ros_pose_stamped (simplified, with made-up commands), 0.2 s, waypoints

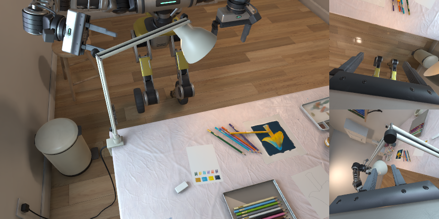R 561 -289 503, 39 89 -23, 47 -41 -79, 40. L 493 124 392, 0 0 -100, 0 -100 0, 110. Camera 1116 -276 893, -59 15 -79, 25 97 0
right_pose: {position: {x: 0.5606, y: -0.2888, z: 0.5026}, orientation: {x: -0.779, y: -0.085, z: -0.310, w: 0.538}}
right_gripper: {position: 0.0396}
left_pose: {position: {x: 0.4926, y: 0.1242, z: 0.3915}, orientation: {x: 1.000, y: 0.000, z: 0.000, w: 0.000}}
left_gripper: {position: 0.1100}

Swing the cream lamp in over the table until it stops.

right_pose: {position: {x: 0.5745, y: -0.2926, z: 0.5131}, orientation: {x: -0.740, y: 0.055, z: -0.257, w: 0.619}}
left_pose: {position: {x: 0.4925, y: 0.1242, z: 0.3916}, orientation: {x: 1.000, y: 0.000, z: 0.000, w: 0.000}}
